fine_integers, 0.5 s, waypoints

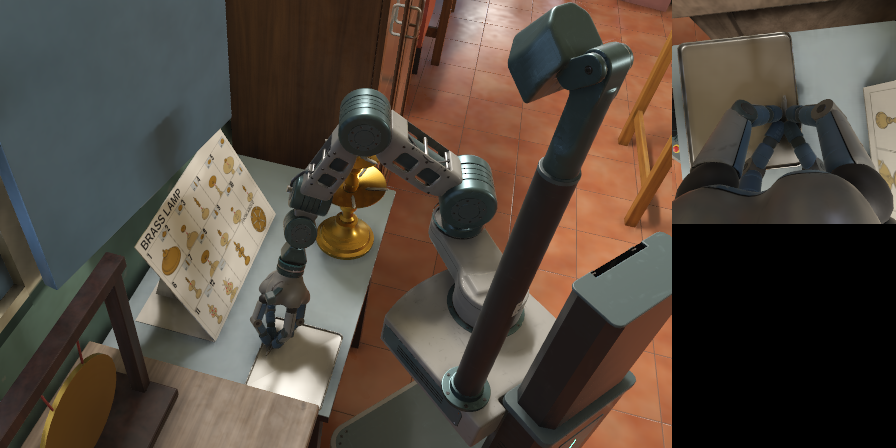R 317 343 24, -28 39 -88, 93 -10 -34, 8, tips 0 -17 158, 17 0 157, 0 10 154, -11 0 154. Base. Camera -376 748 1217, 55 -43 -72, -56 -83 7
31673,34259,2362,-20245,-16950,-574,793,0,-1653,15775,1655,0,15711,0,1041,15450,-1052,0,15448,0,0,0

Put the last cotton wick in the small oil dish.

35551,32858,8362,-20273,-16978,-665,449,0,-1712,15800,1714,0,15721,-50,622,15222,-605,50,15215,-7,1,10
